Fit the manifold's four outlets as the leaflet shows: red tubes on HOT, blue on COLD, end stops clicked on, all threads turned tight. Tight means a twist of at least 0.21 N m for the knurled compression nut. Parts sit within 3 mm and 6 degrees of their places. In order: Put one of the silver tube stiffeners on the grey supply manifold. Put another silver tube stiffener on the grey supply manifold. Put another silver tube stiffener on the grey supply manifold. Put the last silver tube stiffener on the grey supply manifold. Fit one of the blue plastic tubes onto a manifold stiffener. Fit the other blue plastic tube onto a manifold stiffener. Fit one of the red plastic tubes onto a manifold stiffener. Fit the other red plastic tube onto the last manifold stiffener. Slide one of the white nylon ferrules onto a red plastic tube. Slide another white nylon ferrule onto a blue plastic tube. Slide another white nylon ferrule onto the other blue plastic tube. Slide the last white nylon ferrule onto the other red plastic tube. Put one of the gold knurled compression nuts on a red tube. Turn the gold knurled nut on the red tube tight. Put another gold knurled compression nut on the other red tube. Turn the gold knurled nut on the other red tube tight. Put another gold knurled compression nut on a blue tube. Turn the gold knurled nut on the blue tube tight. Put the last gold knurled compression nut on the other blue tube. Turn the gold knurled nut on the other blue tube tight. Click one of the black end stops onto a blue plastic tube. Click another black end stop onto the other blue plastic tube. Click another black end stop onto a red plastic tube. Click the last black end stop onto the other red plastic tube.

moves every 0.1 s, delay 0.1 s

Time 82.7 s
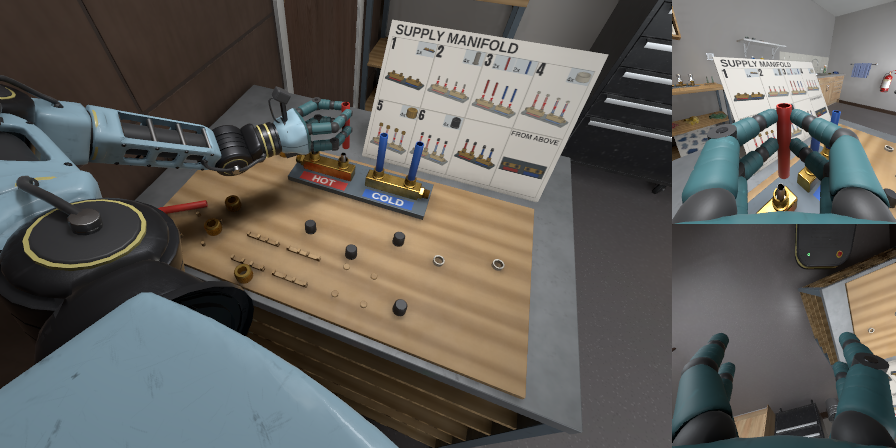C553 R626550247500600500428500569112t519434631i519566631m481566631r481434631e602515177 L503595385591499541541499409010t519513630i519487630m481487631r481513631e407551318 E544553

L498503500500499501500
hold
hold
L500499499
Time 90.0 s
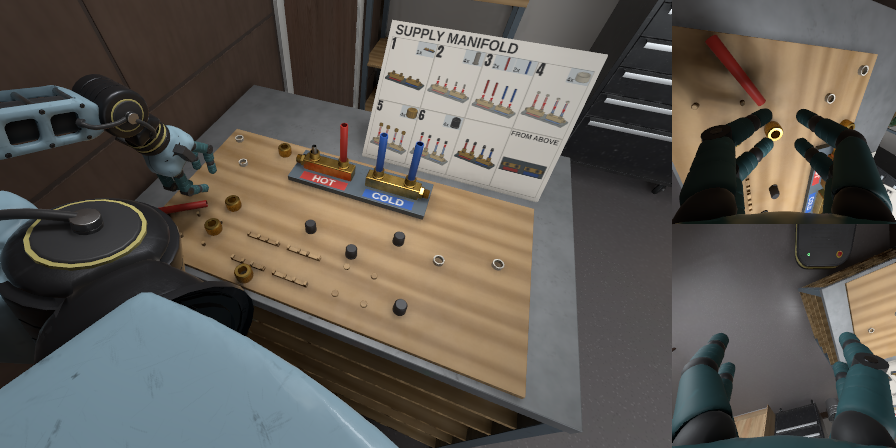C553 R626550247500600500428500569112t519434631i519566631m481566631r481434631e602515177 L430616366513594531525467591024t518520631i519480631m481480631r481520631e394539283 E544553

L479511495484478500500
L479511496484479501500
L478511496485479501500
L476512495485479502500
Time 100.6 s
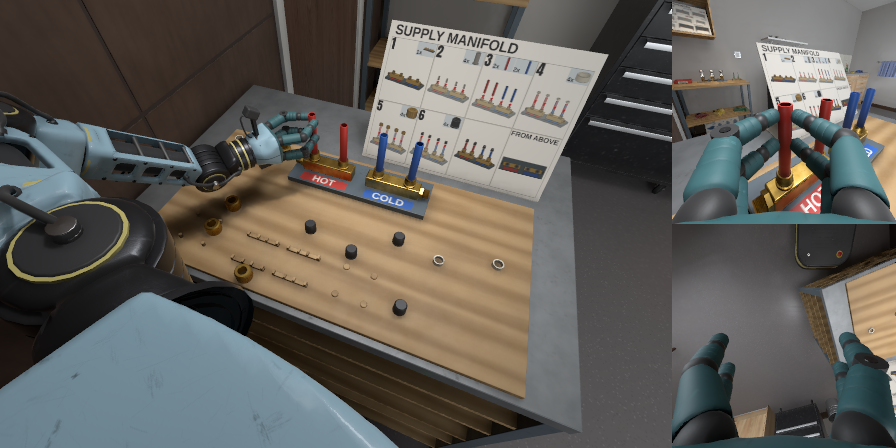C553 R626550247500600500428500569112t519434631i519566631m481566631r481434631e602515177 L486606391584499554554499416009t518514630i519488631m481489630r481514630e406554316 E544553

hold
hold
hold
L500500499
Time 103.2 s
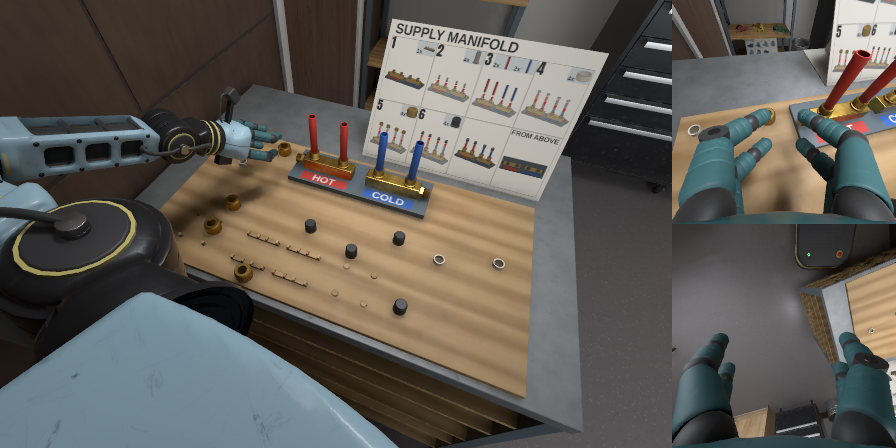C553 R626550247500600500428500569112t519434631i519566631m481566631r481434631e602514177 L461613391548561562581495442027t518522631i519478631m481478631r481521631e396547298 E544553

L481509503480494517500
L482509503479494516500
L482508503478495516500
L484508503478495515500
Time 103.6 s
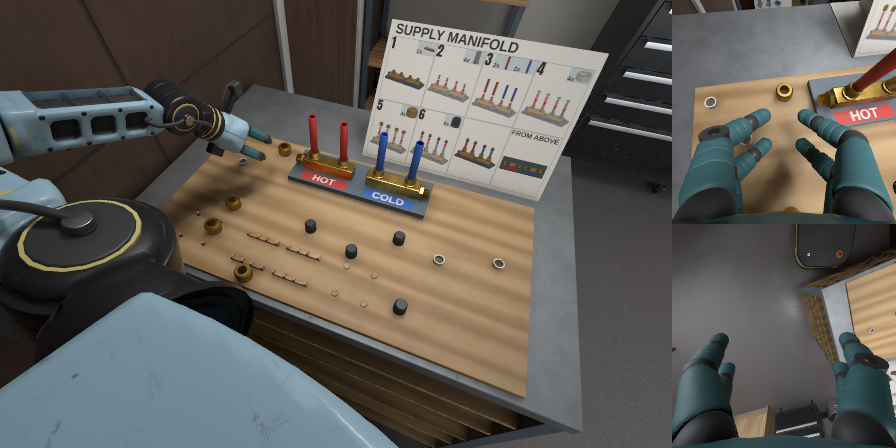C553 R626550247500600500428500569112t519434631i519566631m481566631r481434631e602514177 L455617392532581549586497448027t518522631i519478631m481478631r481521631e399546304 E544553

L485508504478495514500
L486508504477494514500
L487508504477494513500
L487507504477493512500
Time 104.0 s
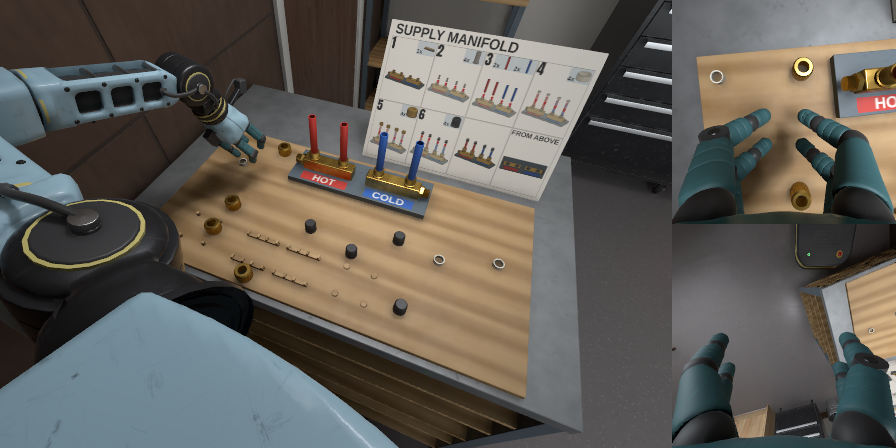C553 R626550247500600500428500569112t519434631i519566631m481566631r481434631e602514177 L450620393518593531588498453027t518522631i519478631m481478631r481521631e402546311 E544553

L488507504477492511500
L488508504477491511500
L488509504479491510500
L489510504482491508500
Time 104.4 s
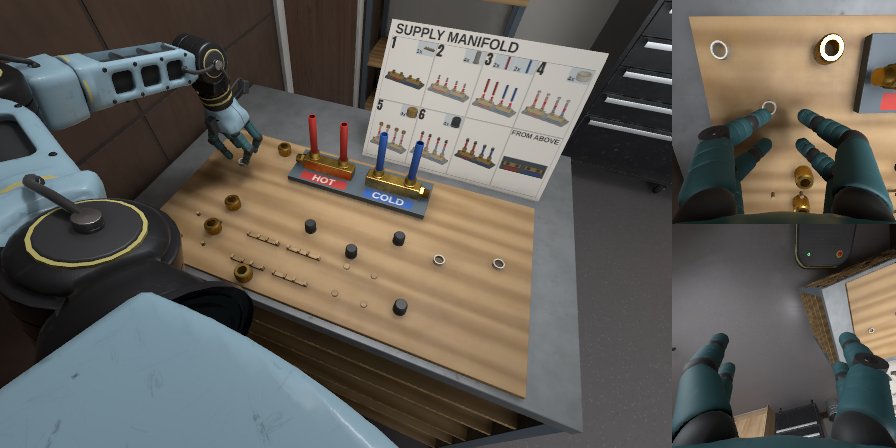C553 R626550247500600500428500569112t519434631i519566631m481566631r481434631e602514177 L446623394505600507592498461027t518522631i519478631m481478631r481521631e410550321 E544553

L490511503487492507500
L491511502492494505500
L493508500496496504500
hold
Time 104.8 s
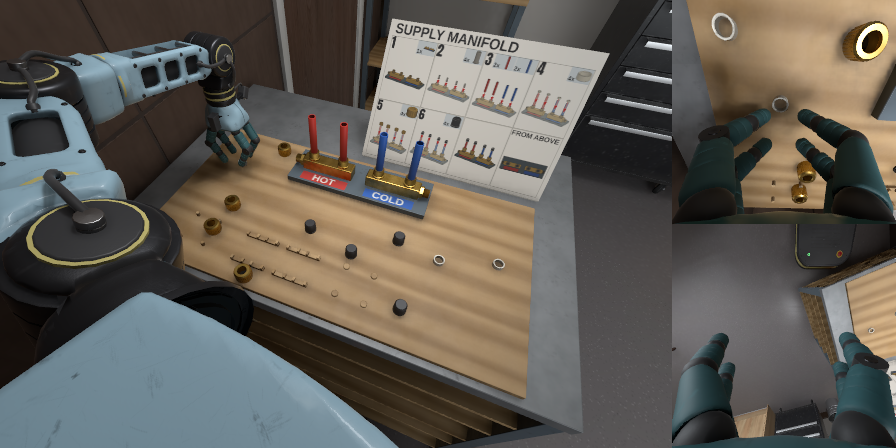C553 R626550247500600500428500569112t519434631i519566631m481566631r481434631e602514176 L442626394498600492595499470027t518522631i519478631m481478631r481521631e418553328 E544553

L498501499
hold
hold
L500505499
L500509499
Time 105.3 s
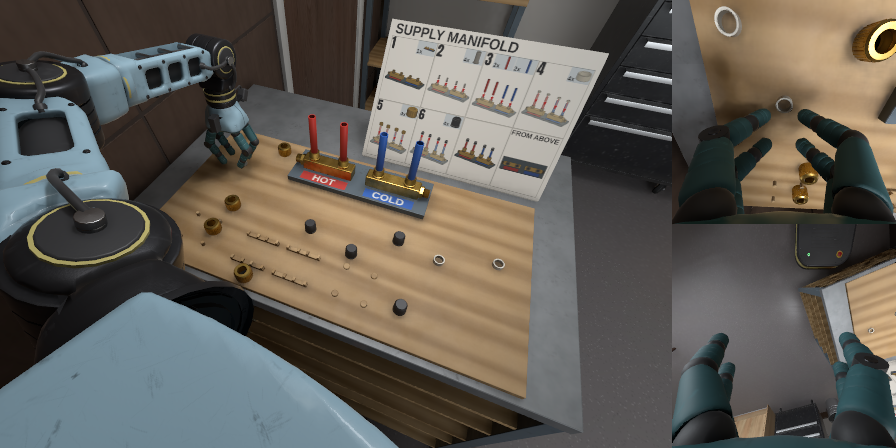C553 R626550247500600500428500569112t519434631i519566631m481566631r481434631e602514177 L442627395497600491596500471027t518522631i519478631m481478631r481521631e419554329 E544553

L500513499
L500514499
L500512499
L500509499
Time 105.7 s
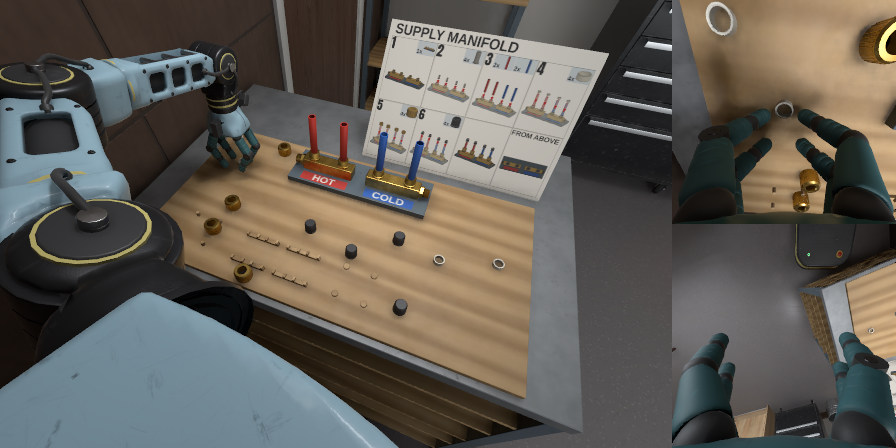C553 R626550247500600500428500569112t519434631i519566631m481566631r481434631e602514177 L442631395497600491596500470027t518522631i519478631m481478631r481521631e419555329 E544553

hold
hold
hold
hold
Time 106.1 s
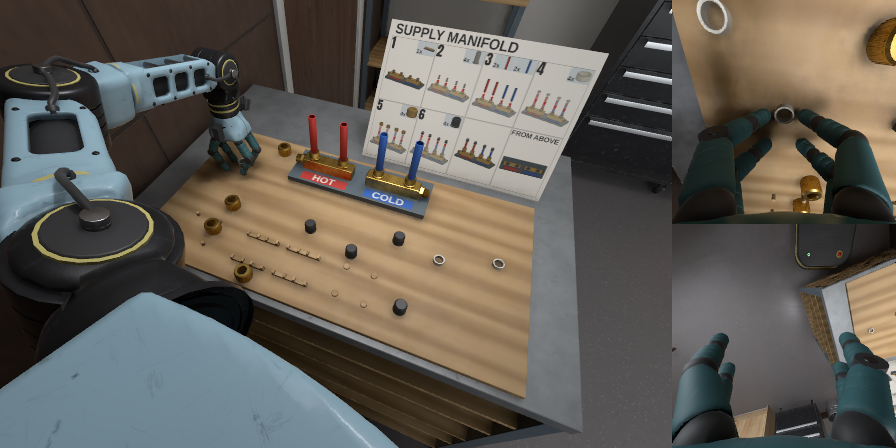C553 R626550247500600500428500569112t519434631i519566631m481566631r481434631e602514177 L442633395497600492596500470027t518522631i519478631m481478631r481521631e420555330 E544553

Lt500499500i500504500m500503500r500497500
Lt500495499i500509498m500508498r500492498
L500499498i500508498
L502493498
L505483497500501500500t500499500i500502500m500501500r500499500
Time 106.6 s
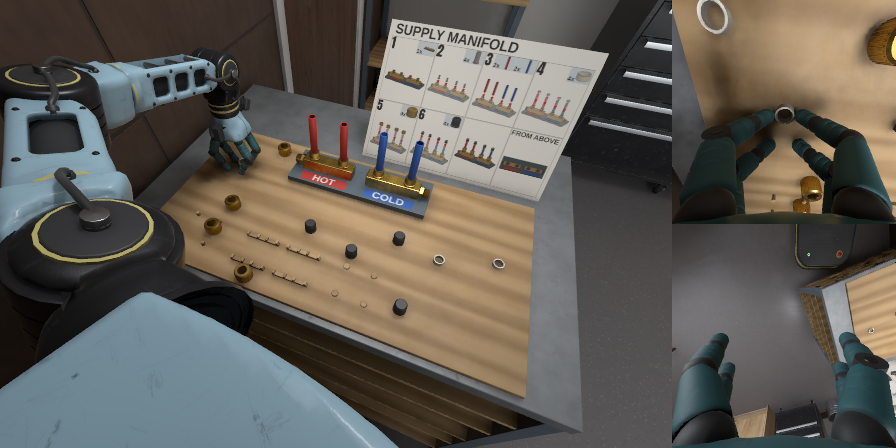C553 R626550247500600500428500569112t519434631i519566631m481566631r481434631e602514177 L442633395497600492596500470018t518518630i519484630m481485629r481515629e420555330 E544553

L514471496500504500500
L523462494500508499500
L532455493500514500500t500498500i500502500
L537450492500519500500i500503499r500499500
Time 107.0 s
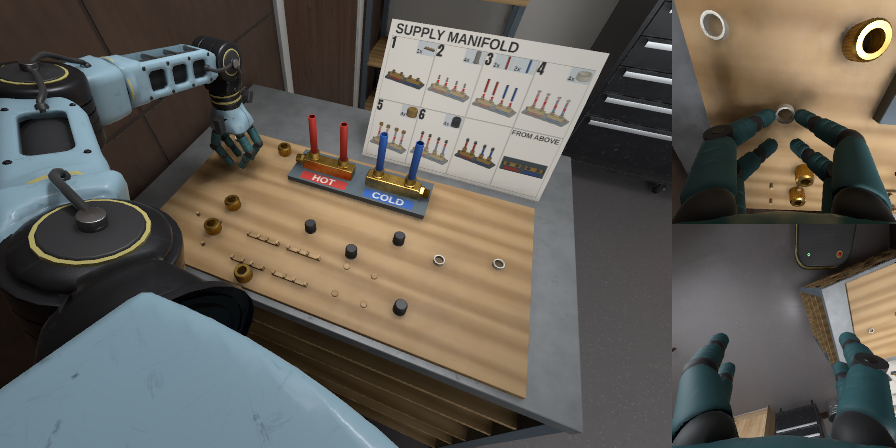C553 R626550247500600500428500569112t519434631i519566631m481566631r481434631e602514177 L445626394497600492594500467018t518518630i519484630m481485629r481515629e419554329 E544553

L541448492500522500500m500501500
L542447492499523500500e512494509
L544447492499524500500e516494512
L545447492499524500500t500498499e521493515
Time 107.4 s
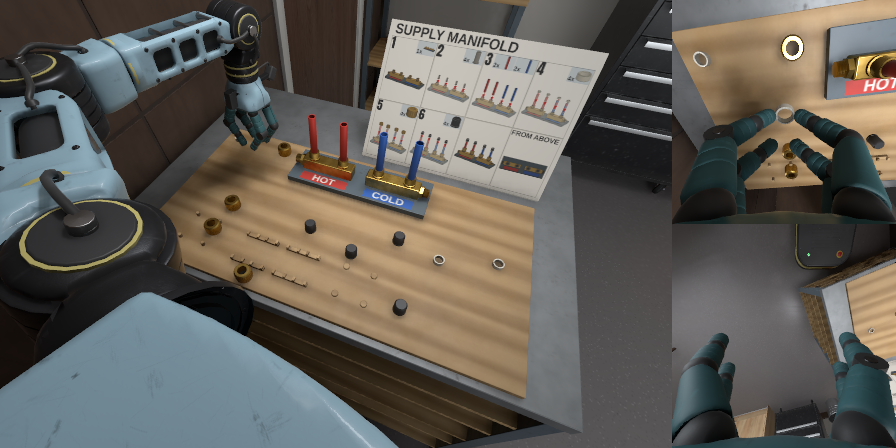C553 R626550247500600500428500569112t519434631i519566631m481566631r481434631e602514176 L459609392495600493584500445018t518518630i519484630m481486629r481514629e421552331 E544553

L546451491500524500500e524494516
L545455491500522500500e527494515
Re499499501 L541465492500518500500t500498500e526494514
L536476493500513500500
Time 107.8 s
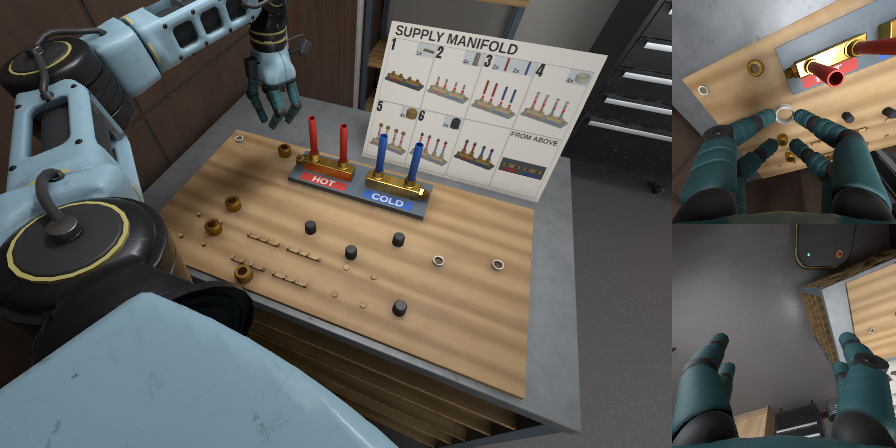C553 R626551247500600500428500569112t519434631i519566631m481566631r481434631e602515176 L473594390494600495567500426017t518518630i519484630m481486629r481514629e428550335 E544553

L527491494
L519501495500504500500
L510506497
hold
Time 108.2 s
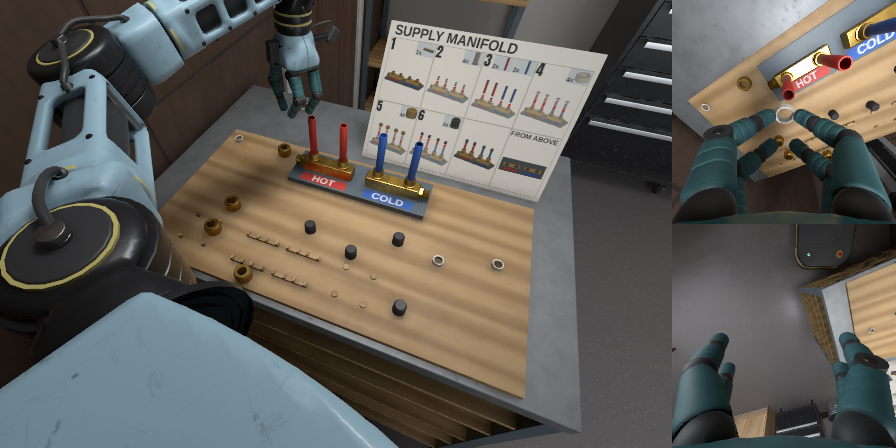C553 R626550247500600500428500569112t519434631i519566631m481566631r481434631e602514176 L482591388493600495560501420017t518518631i519484630m481486629r481514629e432550337 E544553

hold
hold
hold
L501500500
L503502502
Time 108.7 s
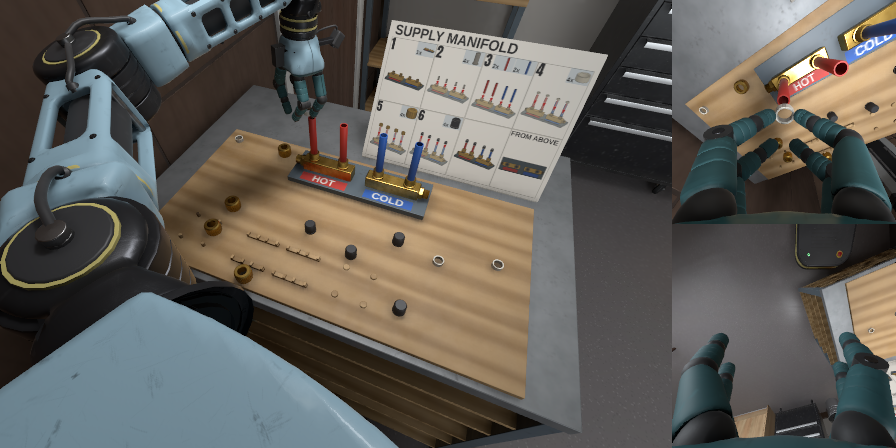C553 R626550247500600500428500569112t519434631i519566631m481566631r481434631e602514176 L483592388493600495560500420017t518518631i519484630m481486629r481514629e433550337 E544553

L504503503
L504504503
L503505501
L501505500
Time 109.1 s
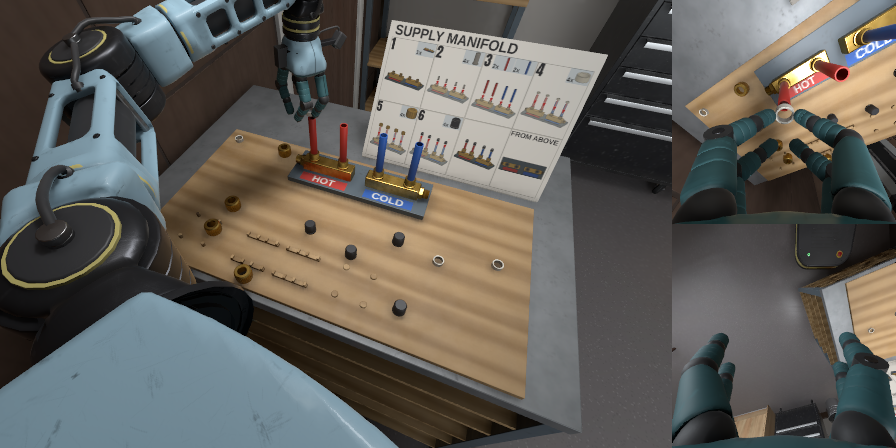C553 R626550247500600500428500569112t519434631i519566631m481566631r481434631e602514176 L484592389493600495560500420017t518518631i519484630m481486629r481514629e434550338 E544553

L500505499
L499505499
L499505499
L500505499
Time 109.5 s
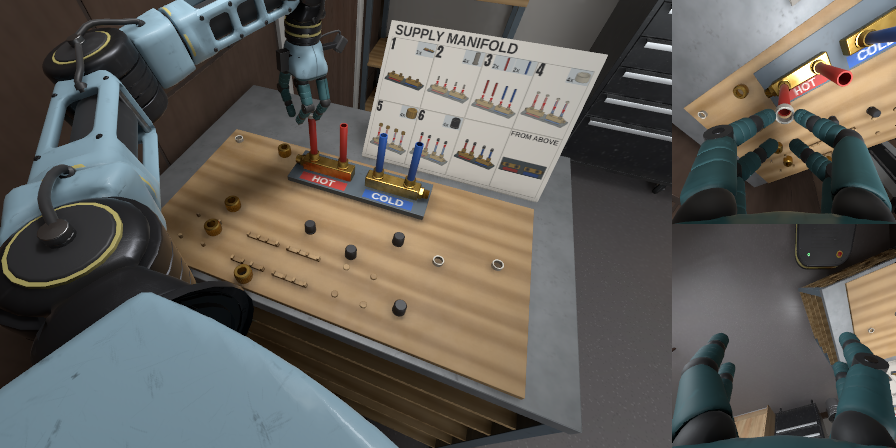C553 R626550247500600500428500569112t519434631i519566631m481566631r481434631e602514176 L484595389493600495560500420017t518518631i519484630m481486629r481514629e434551338 E544553

L500506499
L500509499
L499517498
L499526498
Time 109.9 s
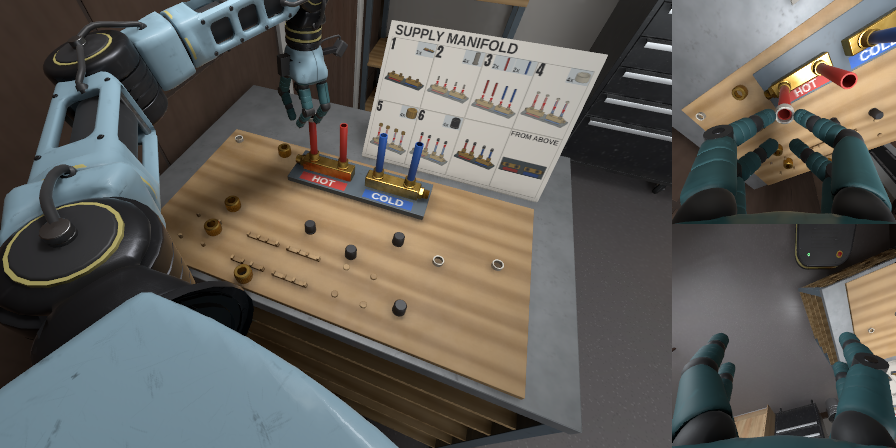C553 R626550247500600500428500569112t519434631i519566631m481566631r481434631e602514176 L484597390493600495560500420017t518518631i519484630m481486629r481514629e434551338 E544553

L499533499
L500536499
L500537499
L500536499
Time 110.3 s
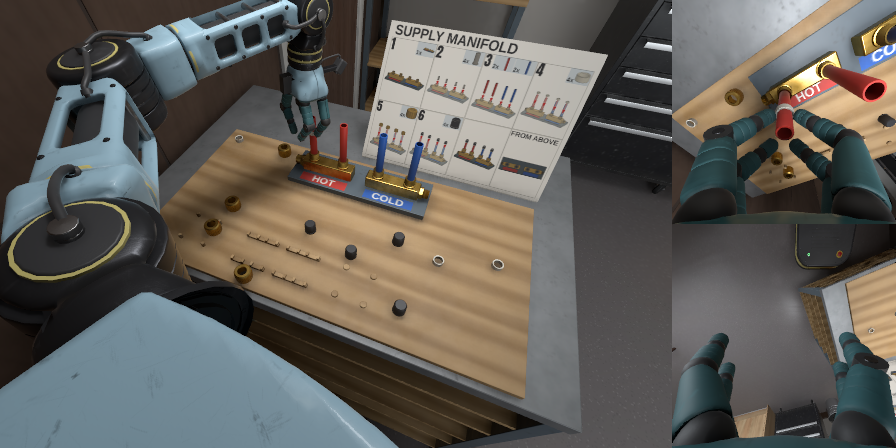C553 R626550247500600500428500569112t519434631i519566631m481566631r481434631e602514176 L484607390493600495560500420017t518518631i519484630m481486629r481514629e434554338 E544553

L499528498
L499519498
L499510499
L499505499
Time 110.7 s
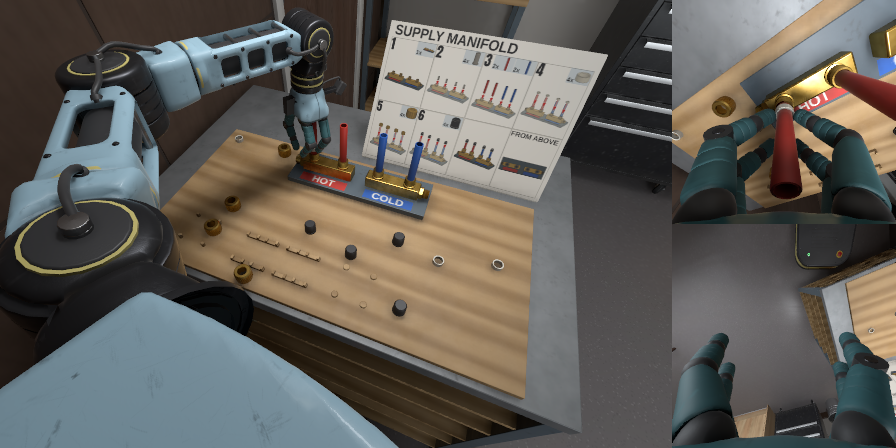C553 R626550247500600500428500569112t519434631i519566631m481566631r481434631e602514176 L484616389493600495560500420017t518518631i519484630m481486629r481514629e434556338 E544553

L500502499
hold
hold
hold
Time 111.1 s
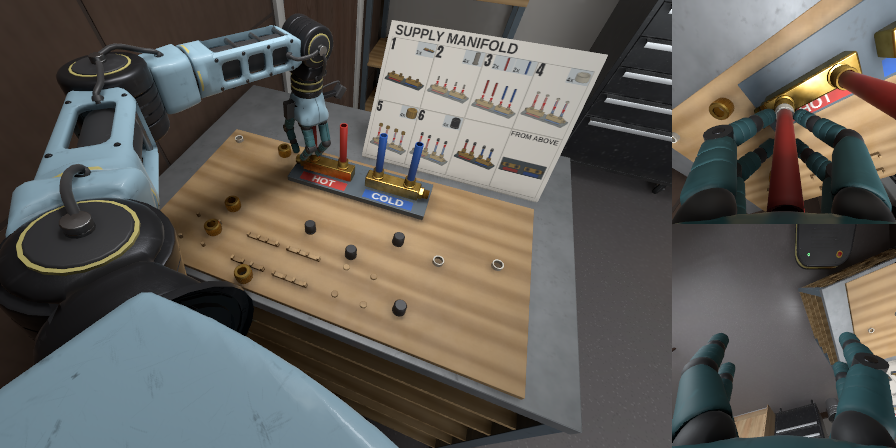C553 R626550247500600500428500569112t519434631i519566631m481566631r481434631e602514176 L484617389493600495560500420017t518518631i519484630m481486629r481514629e434556338 E544553

Li500502500r500499500
Lt500499500i500501500r500499500
Lt500501500i500499500m500499500r500501500
L499497499t500503500i500497500m500497500r500504500
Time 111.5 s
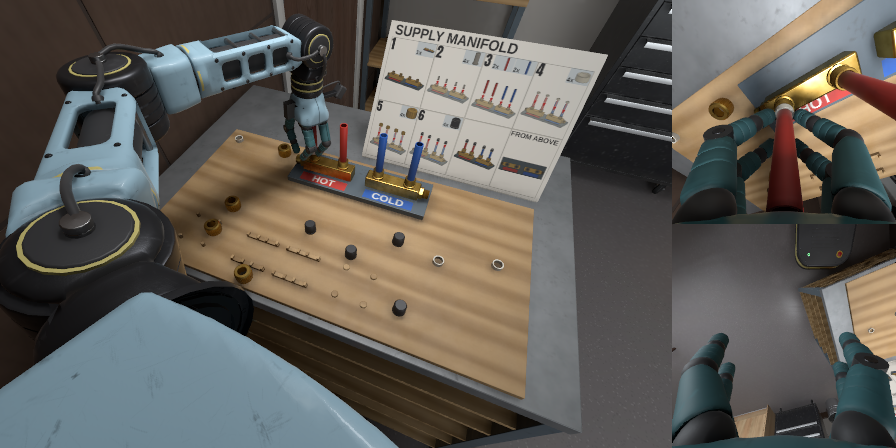C553 R626550247500600500428500569112t519434631i519566631m481566631r481434631e602514176 L484617389493600495560500420018t518517631i519483631m481486629r481513629e434556338 E544553

L499487499
L500474499m500497500
L500457499t500501500i500498500m500497501r500503501
L500445498m500496501r500504501
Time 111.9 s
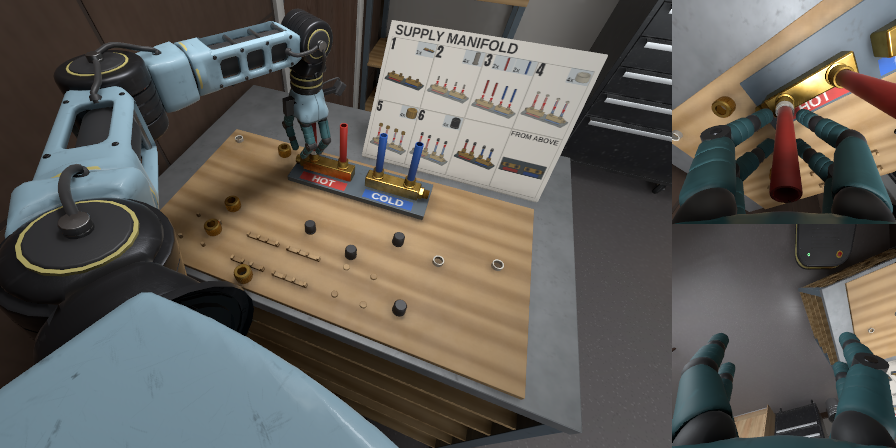C553 R626550247500600500428500569112t519434631i519566631m481566631r481434631e602514176 L484614389493600495560500420023t518520631i519481631m481483629r481517629e434555338 E544553

L500441498t500501500
L500445498i500499500m500497501r500503501
L504456494
L511469488
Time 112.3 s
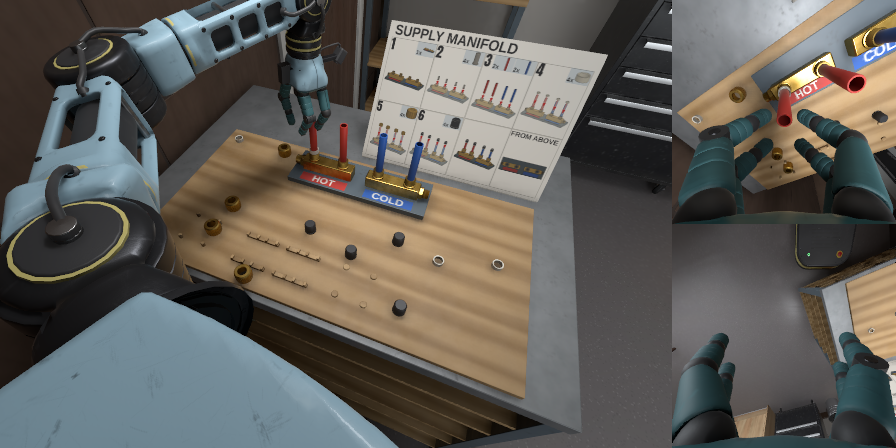C553 R626550247500600500428500569112t519434631i519566631m481566631r481434631e602514176 L484595389493600496560500420026t518521631i519479631m481479630r481520630e434551338 E544553

Re500501501 L522484476499501501500e506494503
L533497465
L541509457500503500500
L546517452500504500500
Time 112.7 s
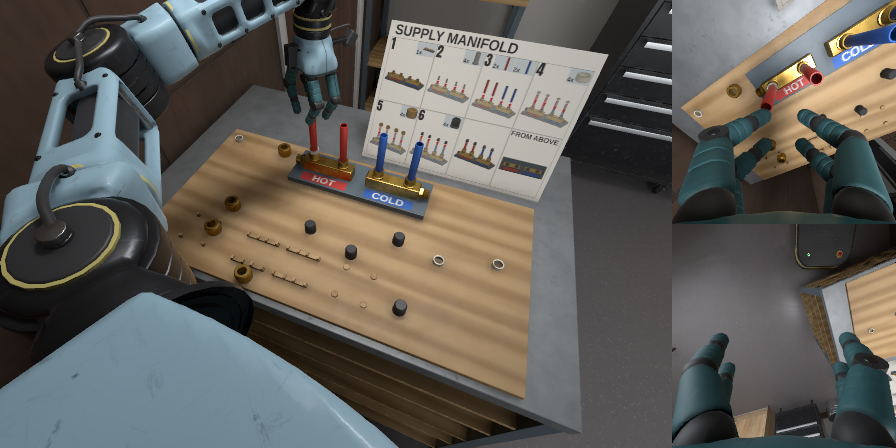C553 R626550247500600500428500569112t519434631i519566631m481566631r481434631e602514176 L490590384493600495559501420026t518521631i519479631m481479631r481521631e435550338 E544553

L548523450499504500500
L548527449499504500500
L547530449499504499500
L547532450499505499500
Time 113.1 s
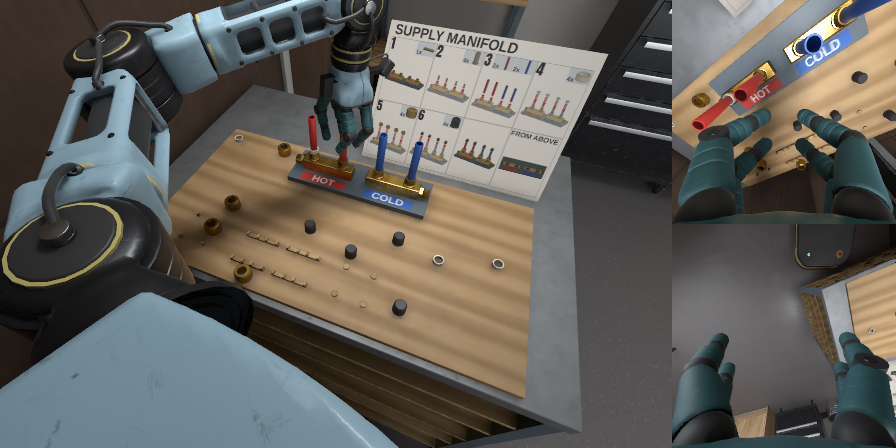C553 R626550247500600500428500569112t519434631i519566631m481566631r481434631e602514176 L504596369492600496556501417026t518521631i519479631m481479631r481521631e440551340 E544553

L546533450499505499500
L546534451499505499500
L546535451499504499500e539511505
L546535451499504499500e542513503
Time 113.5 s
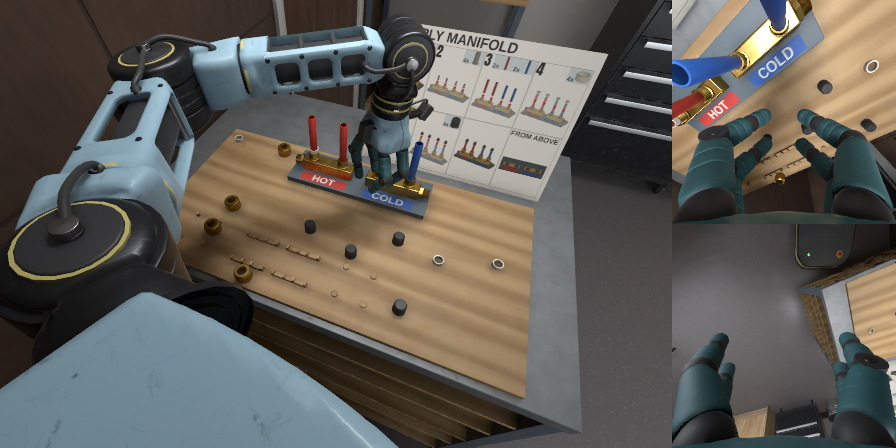C553 R626550247500600500428500569112t519434631i519566631m481566631r481434631e602514176 L519606354492600496551501414026t518521631i519479631m481479631r481521631e448555342 E544553

L546535452500504499500
L544535453500505499500
L541533457
L536530462
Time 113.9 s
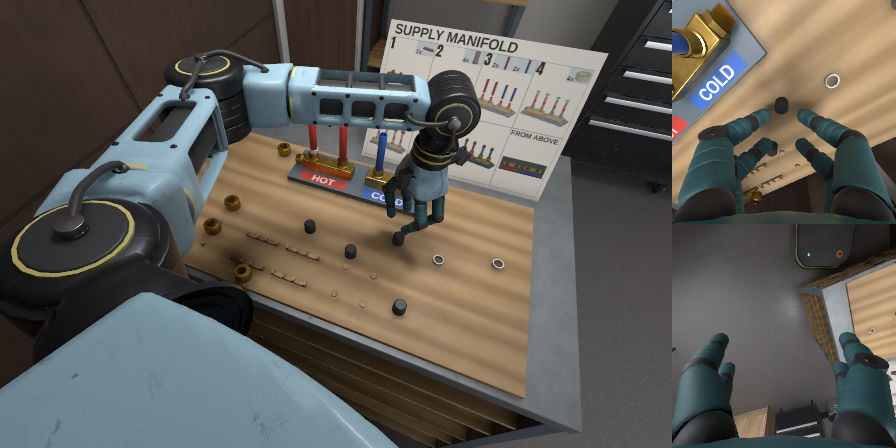C553 R626550247500600500428500569112t519434631i519566631m481566631r481434631e601514176 L535618338491600496547501412026t518521631i519479631m481479631r481521631e465561342 E544553

L527524471
L518519479500501499500
L510512488
L504506494
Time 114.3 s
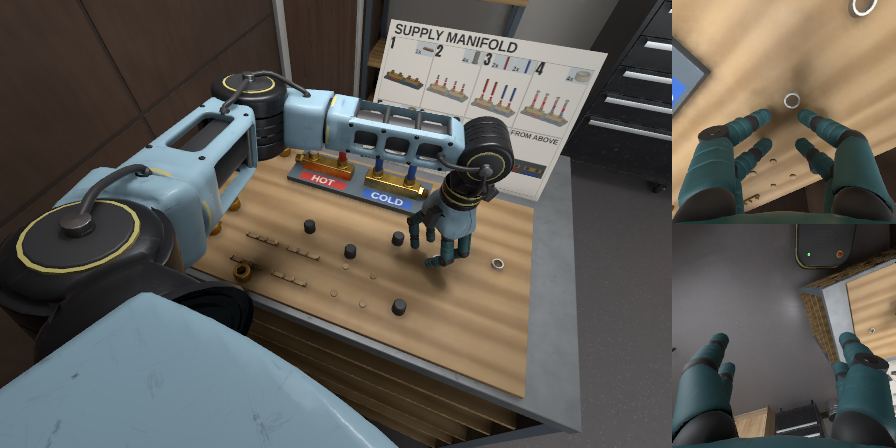C553 R626550247500600500428500569112t519434631i519566631m481566631r481434631e601514176 L544626329491600496545501411026t518521631i519479631m481479631r481521631e473564341 E544553

hold
hold
hold
hold
hold
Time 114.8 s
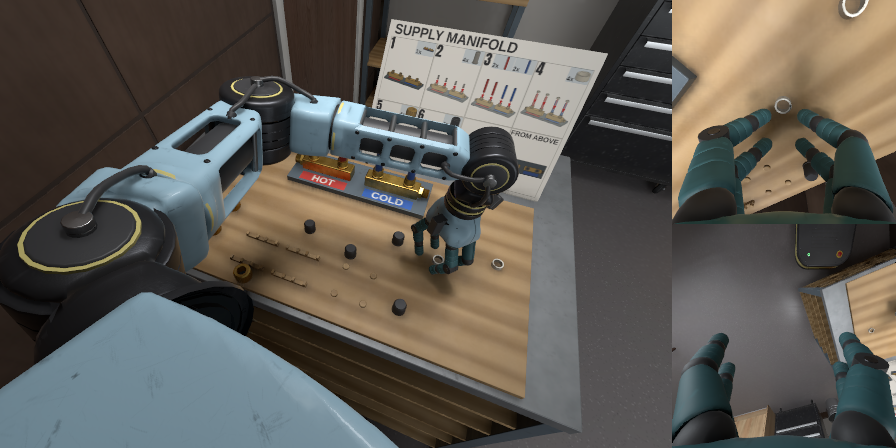C553 R626550247500600500428500569112t519434631i519566631m481566631r481434631e601514176 L545627328492600496545500411026t518521631i519479631m481479631r481521631e474565341 E544553

L498500500
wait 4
L499504500
L499509500
L499513500
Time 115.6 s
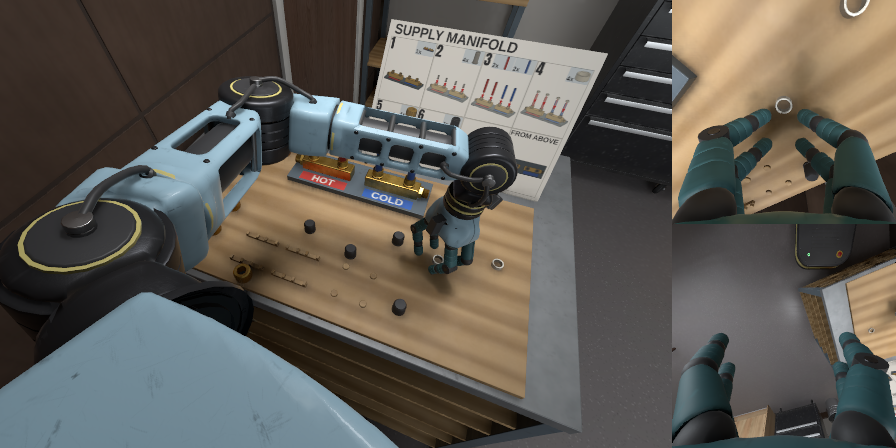C553 R626550247500600500428500569112t519434631i519566631m481566631r481434631e601514176 L545628328492600496545500411026t518521631i519479631m481479631r481521631e473565341 E544553

L499514500
L499512500
L499509500
L499506499
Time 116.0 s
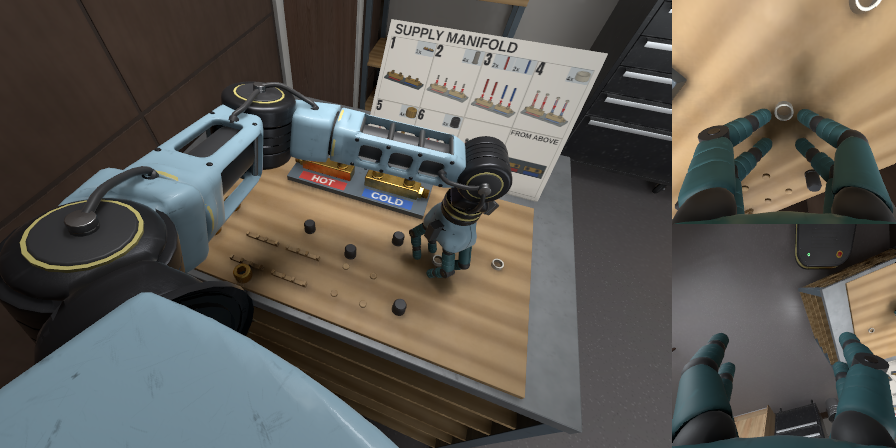C553 R626550247500600500428500569112t519434631i519566631m481566631r481434631e601514176 L545632328492600496545500411026t518521631i519479631m481479631r481521631e474567340 E544553

hold
hold
hold
Lt500496500i500504500m500504500r500496500
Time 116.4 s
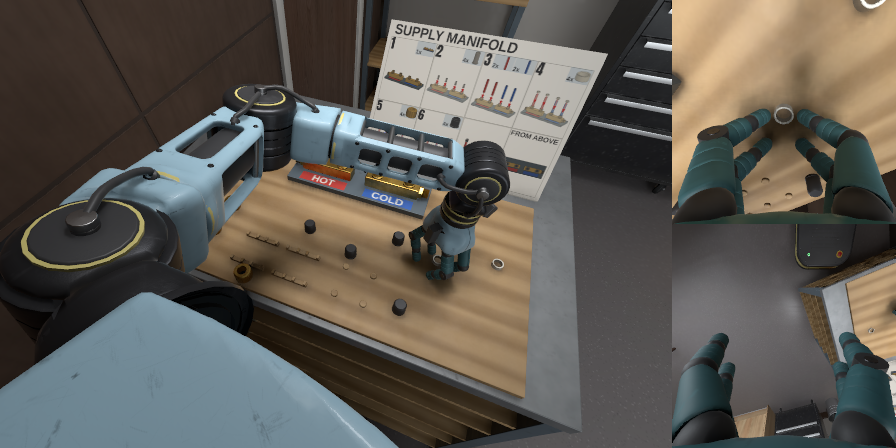C553 R626550247500600500428500569112t519434631i519566631m481566631r481434631e601514177 L545633328492600497545500411026t518521630i519478631m481479631r481521631e474567340 E544553

hold
L498501500m500504500r500496500
Lt500496500i500504500m500504500r500496500
Lt500496500i500504500m500504500r500496500
Li500504500m500504500r500496500
